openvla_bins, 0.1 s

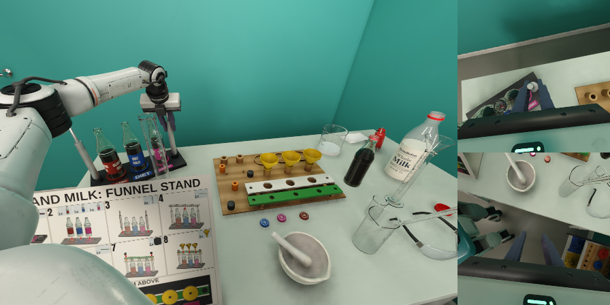R 334 243 230, -6 69 72, 95 -18 26, 42. L -244 -103 784, -6 50 86, 99 -6 10, 21. Base. Head 36 35. Camera 528, 0 -82 -57

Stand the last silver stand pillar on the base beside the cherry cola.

128 128 128 128 128 128 84 128 128 128 128 128 128 80 128 128 128 128 128
